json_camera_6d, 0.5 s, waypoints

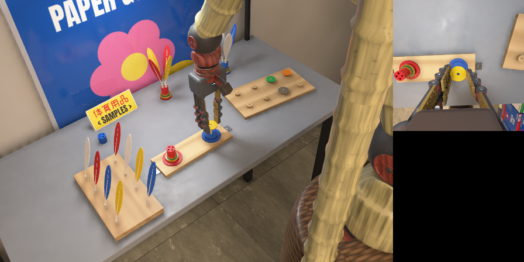R 40 -30 1174, 7 71 70, 80 -46 39, 35. Base. Camera 873, -7 -71 -70
{"arm": {"position": [0.040, -0.030, 1.174], "rotation": [-0.598, -0.531, 0.600, 0.798, -0.462, 0.387], "gripper": 0.035}, "base": [0.000, 0.000, 0.000]}

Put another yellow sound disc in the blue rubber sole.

{"arm": {"position": [0.041, -0.022, 1.182], "rotation": [-0.598, -0.530, 0.601, 0.798, -0.462, 0.387], "gripper": 0.031}, "base": [0.000, 0.000, 0.000]}
